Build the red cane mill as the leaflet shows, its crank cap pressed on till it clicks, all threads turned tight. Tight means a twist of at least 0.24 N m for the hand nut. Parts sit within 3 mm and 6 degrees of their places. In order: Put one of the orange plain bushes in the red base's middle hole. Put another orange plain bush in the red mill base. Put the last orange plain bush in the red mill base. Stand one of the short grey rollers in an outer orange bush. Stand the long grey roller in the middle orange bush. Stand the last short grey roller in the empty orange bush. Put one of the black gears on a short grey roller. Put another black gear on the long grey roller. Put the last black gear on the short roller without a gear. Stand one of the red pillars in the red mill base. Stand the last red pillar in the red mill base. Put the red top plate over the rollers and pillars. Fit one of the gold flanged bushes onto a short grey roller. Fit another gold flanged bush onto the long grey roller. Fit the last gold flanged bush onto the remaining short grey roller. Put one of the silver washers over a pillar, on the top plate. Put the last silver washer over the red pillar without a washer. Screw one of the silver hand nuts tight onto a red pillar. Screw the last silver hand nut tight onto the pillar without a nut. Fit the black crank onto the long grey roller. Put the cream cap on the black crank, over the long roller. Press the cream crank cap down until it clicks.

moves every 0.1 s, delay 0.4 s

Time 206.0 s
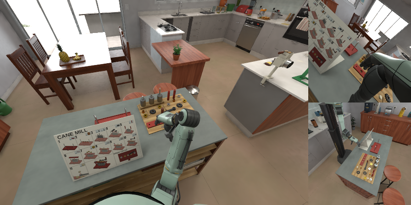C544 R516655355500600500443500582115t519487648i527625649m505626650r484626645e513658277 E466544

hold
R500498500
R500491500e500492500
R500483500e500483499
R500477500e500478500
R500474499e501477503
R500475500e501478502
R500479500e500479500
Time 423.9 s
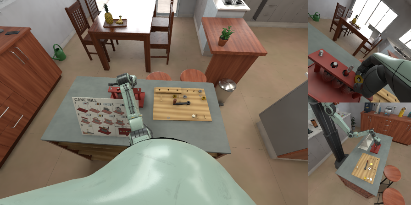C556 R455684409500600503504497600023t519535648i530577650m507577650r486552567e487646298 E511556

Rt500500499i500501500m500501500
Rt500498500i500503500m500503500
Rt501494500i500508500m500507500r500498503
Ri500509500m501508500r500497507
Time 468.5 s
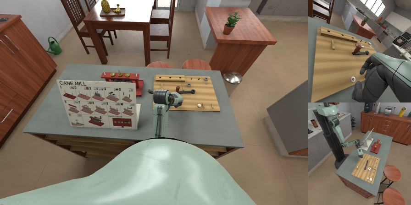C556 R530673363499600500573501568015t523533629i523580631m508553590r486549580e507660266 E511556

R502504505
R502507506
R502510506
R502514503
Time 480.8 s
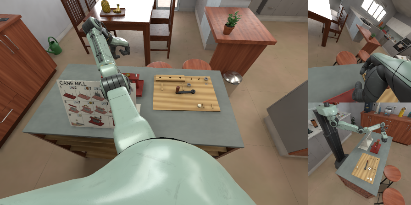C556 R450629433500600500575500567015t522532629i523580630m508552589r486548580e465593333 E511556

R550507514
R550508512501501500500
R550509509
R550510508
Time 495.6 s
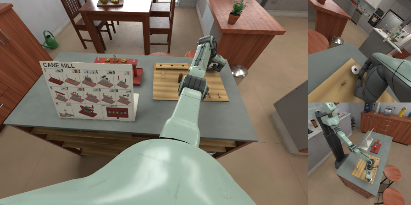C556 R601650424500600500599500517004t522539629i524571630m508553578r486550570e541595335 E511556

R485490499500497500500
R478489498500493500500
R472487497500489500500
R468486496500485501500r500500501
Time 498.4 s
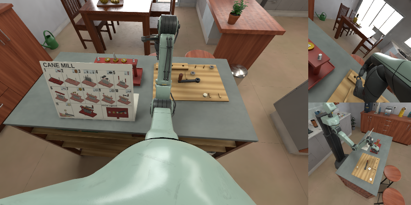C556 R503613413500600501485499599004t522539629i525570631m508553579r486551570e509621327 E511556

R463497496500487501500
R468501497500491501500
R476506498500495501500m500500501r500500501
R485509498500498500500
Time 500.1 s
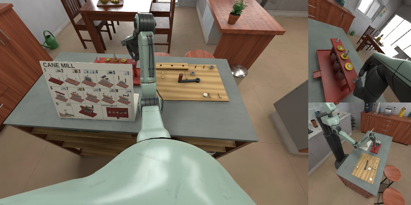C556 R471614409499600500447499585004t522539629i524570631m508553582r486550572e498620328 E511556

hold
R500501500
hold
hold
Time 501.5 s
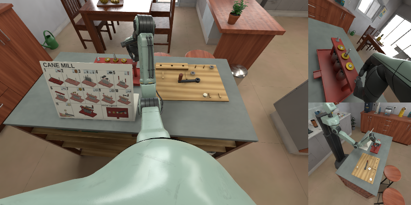C556 R470616409499600500447499585004t522539629i524570631m508553582r486550572e497621327 E511556

R500503500
R500505500
R500508500
R500510500
R500508500
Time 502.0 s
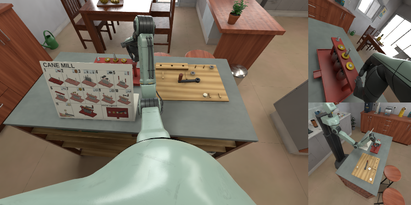C556 R470616409499600500447499585004t522539629i524570631m508553582r486550572e497621327 E511556

R500504500
hold
R500501500
hold
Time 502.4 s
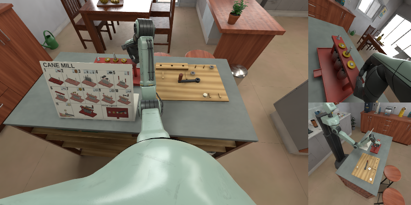C556 R470620409499600500447499585004t522539629i524570631m508553582r486550572e498623325 E511556

hold
Rt500502499
Rt500501500i500499500
Rt500499500i500501500
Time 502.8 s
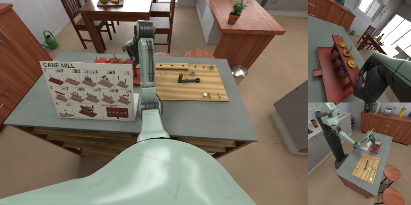C556 R470621409499600501447499585004t522539629i524570631m508553582r486550572e498624325 E511556

hold
Rt500498500i500502500
R500500500
Rt500496500i499504500
Rt500495500i499505500
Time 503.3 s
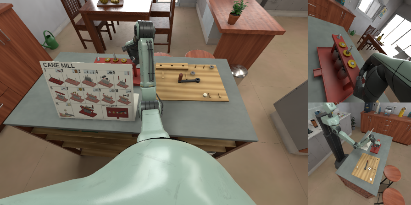C556 R470621409499600500447499585004t522538629i524570631m508553582r486550572e498624325 E511556

Rt500497500
Rt500500501
Rt500502500
Ri500501500m500500508r500498508
Rt501502499m500500507r500499507
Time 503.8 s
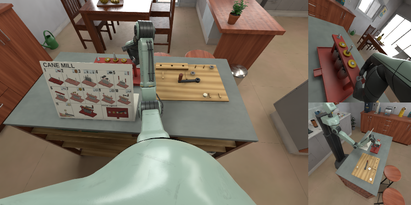C556 R470621409499600500447499585011t522534629i524575630m508553582r486550572e498624325 E511556

Rm500500506r500499505
Rt500501500i500500501
R500499500
R500496500i500499500
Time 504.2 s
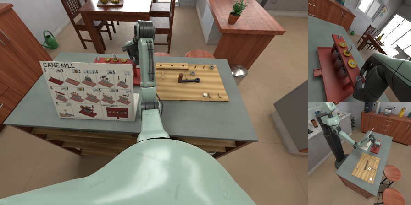C556 R470621409499600500447499585010t522535629i524577630m508552588r487548578e498624325 E511556

R500491500
R500484500
R500480500
R500486499
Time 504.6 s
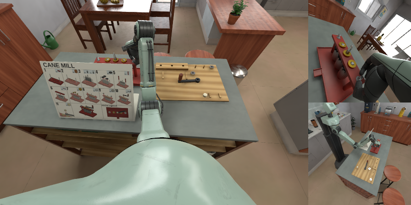C556 R470620409499600500447499585009t522536629i524577631m508552590r487548579e498623325 E511556

hold
hold
hold
Rt500499501i500502502
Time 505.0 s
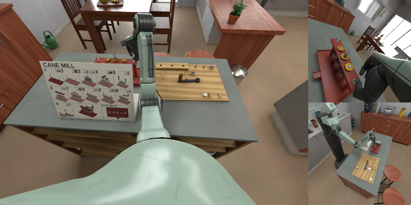C556 R471613409499600501447499585009t522536629i524576631m508552590r487548579e497619328 E511556

Rt501493509i499511512m499501511
Rt501477519i501529520m498517541
Rt501464518i504538515m499543555
Rt498464508i507533504m501568542
Rt497476500i506517499m502548517
Rt497488498i504507499m502529502
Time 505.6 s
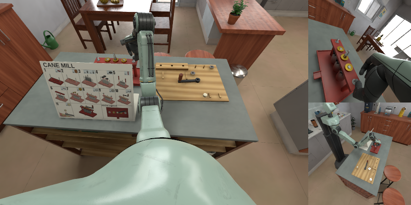C556 R470613409499600500447499585018t523531635i523585640m507552598r487548579e497619328 E511556

Rt498494498m501511499
hold
Rt500499500i500501500
Rm500501500
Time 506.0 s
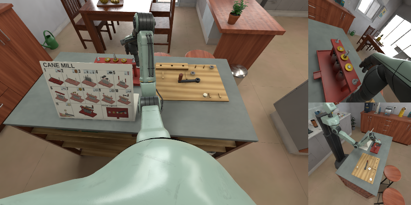C556 R470613409499600500447499585111t521490648i530624650m508617650r487548579e497619328 E511556

hold
Rt500503501m500499500
R503499501t500508501i500497500m500495500
R508497502t500511501i500494500m500492500
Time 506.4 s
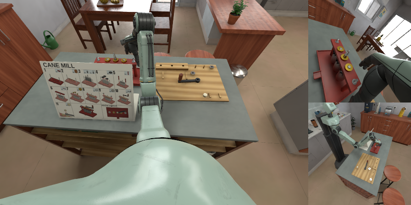C556 R470613409499600500447499585115t519487647i531626649m508625650r487548579e497619328 E511556

R519497503500502499500t500512500i500492500m500490500
R531499504500505499500t500511500i500492499m500490500
R541502506500507500500t500510500i500492499m500490500
R548504508500509501500t500510500i500491500m500490500
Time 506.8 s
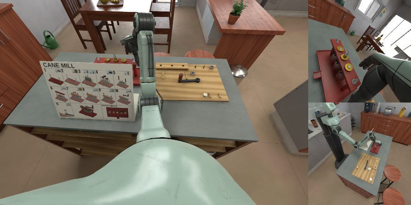C556 R471613409500600500447499585109t520493649i531620651m508622650r487548579e498619329 E511556

R551506508500510500500t500511500i500490500m500489500
R551507508500511499500t500511500i500489500m500489500
R551507508500511500500t500510500i500489500m500489500
R551507508500511500500t500509500i500490500m500490500
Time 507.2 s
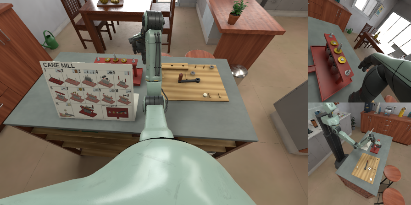C556 R486613412500600500454500589083t520507649i530609650m508609650r487548579e507619329 E511556

R551507508500511499500t500507500i500490500m500494500
R551508508501511499500t500501500i500495500m500495500
R550508508501511500500t500498500i500499500m500499500
R550509507500511500500t500506499i500497499m500496499r500500499
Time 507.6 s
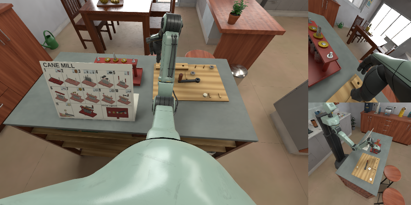C556 R509616416499600500470500595056t520520649i530595650m508595650r487548579e518619328 E511556

R551509508500511499500t500501500i500498500m500499500r500500501
R551509508500510499500t500503500i500498500m500499500r500501500
R550509508501510499500t500510498i500495499m500495499r500501498
R550510508501511499500t500502500i500499500m500499500r500500499
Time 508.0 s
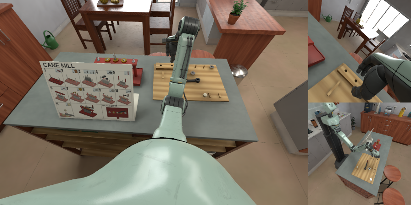C556 R532620420499600500486500599047t520523649i530589650m508589650r487548579e527618327 E511556

R550511507500511499500t500497501i500501501r500499501
R550511507500511500500i500503501m500502501
R550510508501511500500t500496500r500500501
R550511508501511499500
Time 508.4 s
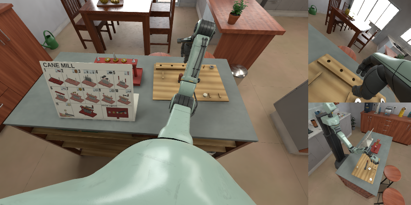C556 R555624424500600500503500600034t520532648i530584649m508585649r487549578e536614327 E511556

R550511508501511499500
R549512509501511499500
R544513508501508499500
R538513506501505499500
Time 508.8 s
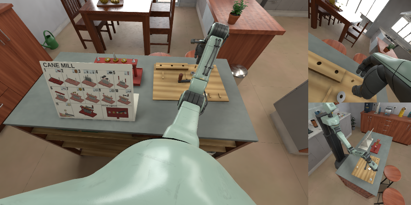C556 R574629427499600499517501598041t520526649i530587650m508587650r487548580e543609327 E511556

R526512505
R513511503501501499500
R504509502
hold
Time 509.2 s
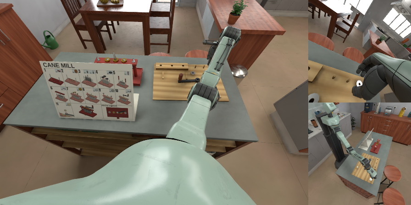C556 R598635431499600499533501594042t520525648i530587650m508587650r487548580e553595329 E511556

hold
R499500500
hold
hold
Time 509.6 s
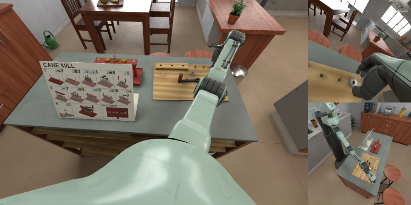C556 R604639432499600500534500594042t520525648i530587650m508587650r487548580e555593329 E511556

hold
R499505500
R499510500
R499514500
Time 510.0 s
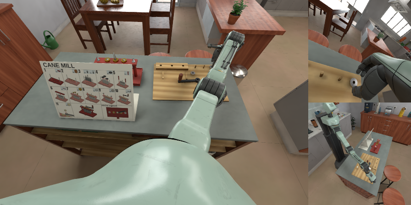C556 R604639433500600500534500594042t520525648i530587650m508587650r487548580e555593329 E511556

R500516500
R500515500
R500510500
R499505500
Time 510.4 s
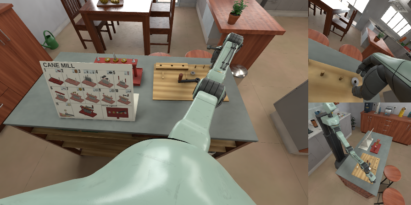C556 R603643433500600500534500594042t520525648i530587650m508587650r487548580e555594328 E511556

hold
hold
hold
hold
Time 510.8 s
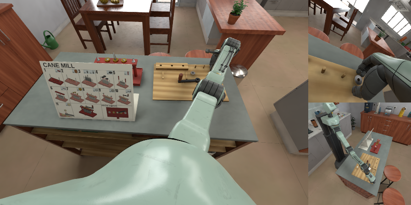C556 R603648433500600500534500594042t520525648i530587650m508587650r487548580e554595328 E511556

Rt500502500i500498500m500498500
Rt500505500i500494500m500495500
Rt500509500i500491500m500492500
Rt500511500i500489500m500490500
Rt500511500i500494500m500489500
Rt500499500i500498500m500499500
Rt501514496i499493498m499494497r500500498
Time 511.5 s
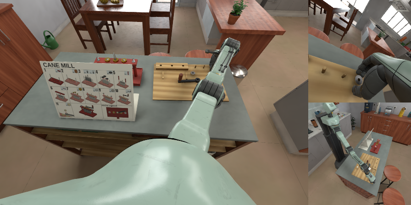C556 R603648433500600500534500594036t520528649i530583650m508583650r487548580e554595328 E511556

Rt503529490i498486495m499488494r500500496
Rt504539483i497481492m499482491
Rt505537485r500500496
Rt505538485i497479493m499481492r500500497
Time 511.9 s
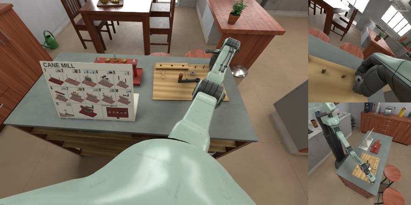C556 R603648433500600500534500594025t519533649i531576650m508577650r487548579e554595328 E511556

Rt505537485i497479493r500500497
Rr500501497
hold
R500498500r500501497
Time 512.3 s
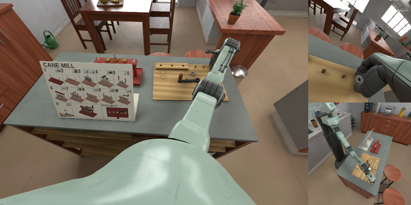C556 R603648433500600500534500594021t519536648i531576650m507576649r487548574e554595328 E511556

R500493500e500494500
R500486500r500501497e500487500
R500481500e500482500
R500478499e500480500
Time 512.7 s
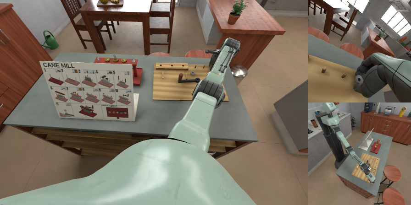C556 R603648433500600500534500594021t519536648i531576650m507576650r487549571e554595328 E511556

R500474500r500501499e500478500
R500474500e500478501
R500478500e500479500
R500480500e500480500
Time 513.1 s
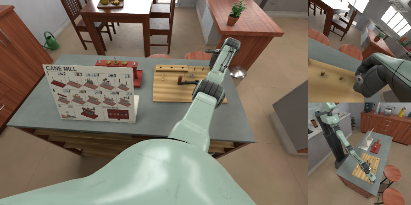C556 R603647433500600500534500594021t519536648i531576650m507576650r487550568e554595328 E511556

R500481500e500481500
R500480500e500481500
R500481499e500481500
R500480499e500480500
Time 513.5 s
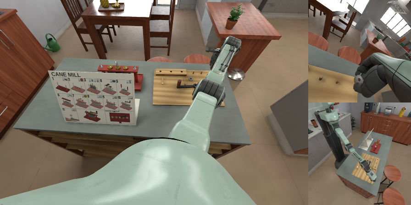C556 R603646433500600500534500594021t519536648i531576650m507576650r487551567e554596328 E511556

R500479500e500479500
R500480500e500480500
R499481500e499480500
R499478500e500479500
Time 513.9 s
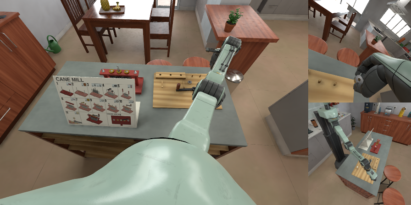C556 R603646432500600500534500594021t519536648i531576650m507576650r487551567e554595328 E511556

R500478500e500478500
R500478500e500478500
R500479500e500479500
R500480500e500480500
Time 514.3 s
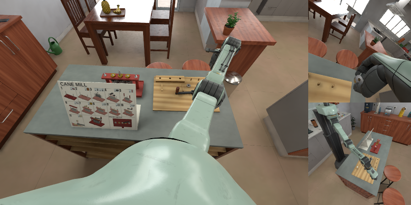C556 R603646432500600500534500594021t519536648i531576650m507576650r487551567e554595328 E511556

R500481500e500480500
R500480500e500480500
R500481500e500481500
R500485499e499483500
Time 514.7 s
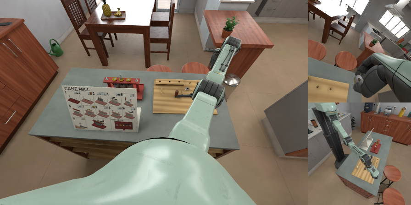C556 R603646433500600500534500594021t519536648i531576650m507576650r487551567e554596328 E511556

R499491499e499486500
R500496500e500493500
hold
hold
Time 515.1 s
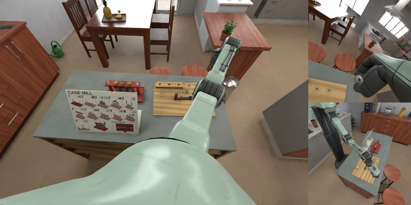C556 R603646433500600500534500594021t519536648i531576650m507576650r487551567e554595328 E511556

Ri497478492
hold
R499499499
R496497499
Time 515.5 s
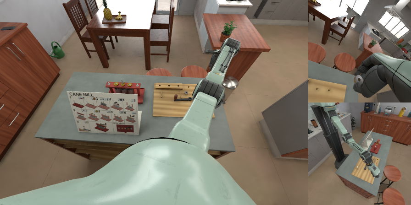C556 R603647432500600500534500594021t519536648i531576650m507576650r487551567e554595328 E511556

R491495499500499500500
R481494497500496500500
R470496495500492500500
R460497494500488500500
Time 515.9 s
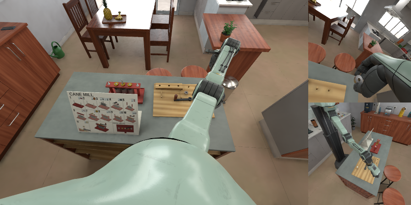C556 R603647432500600500534500594021t518535648i532575650m507576649r487551567e554595328 E511556

R455497492499484500500
R452498492499482500500t506536485i496480492m500483492
R452499492499482501500
R451501492499482501500
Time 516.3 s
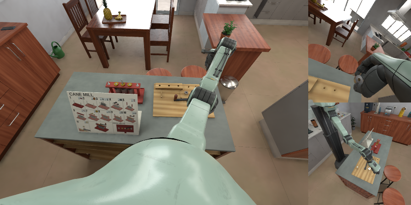C556 R593645431500600501526499597021t518535648i532575650m507576649r487551567e550604326 E511556

R451501492500482501500
R451501492500482501500
R452501492499482500500t507537485i495479492m500482492
R452502492499482500500
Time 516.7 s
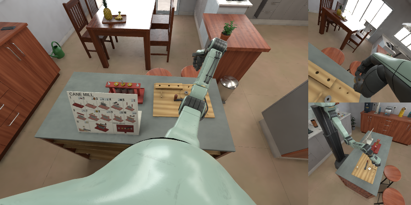C556 R569645426501600500496500600021t518536648i532575650m507576649r487551567e541617322 E511556

R451502492499482501500
R451503492499482501500
R452503493500482501500
R452504493500482501500
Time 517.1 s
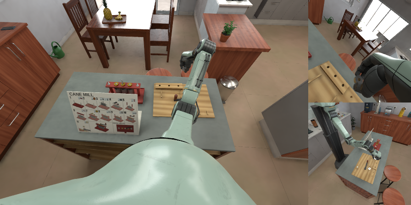C556 R548645422501600501470500595021t520535648i530575650m507575649r487551567e534623321 E511556

R451504492499482501500
R451504492499482501500t504537485m500484493
R452505492500482500500
R452505492500482500500
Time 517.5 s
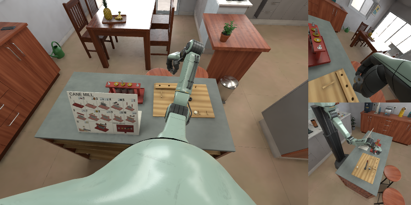C556 R526647418501600501445500583021t520535648i529576650m507575649r487551567e527626320 E511556

R453506492499482501500
R453507492499482501500
R453508493500483501500
R453510493500483501500
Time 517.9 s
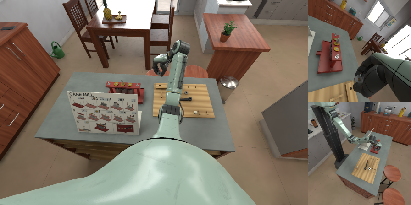C556 R505649414501600501424500565021t520535648i529576650m507575649r487551567e518627321 E511556

R455511492500483500500
R462513493500489500500
R470516495500495501500t503536485
R483515497500498501500
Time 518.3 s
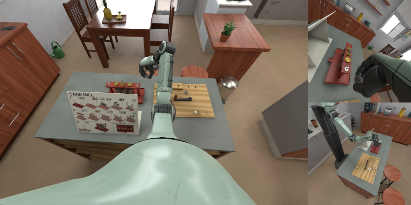C556 R484653411500600500409500542021t520535648i529576650m507575649r487551567e510627323 E511556

R494512499
R500507500
R501504500
hold
